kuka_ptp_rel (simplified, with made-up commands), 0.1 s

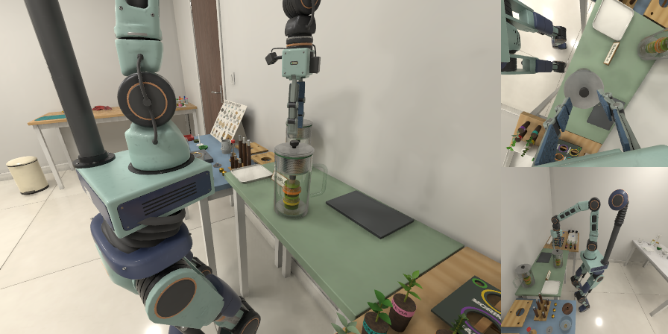R joints 28 2 1 122 0 55 42, 349 -163 1063, 1 0 -100, 94 35 1, 60. Torso joints 378. Base. Camera -177 -501 1205, 65 64 -40, 69 -72 -3

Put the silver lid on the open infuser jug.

PTP_REL {A1 -0.08, A2 -0.94, A3 -0.05, A4 -1.50, A5 0.01, A6 2.44, A7 0.03}
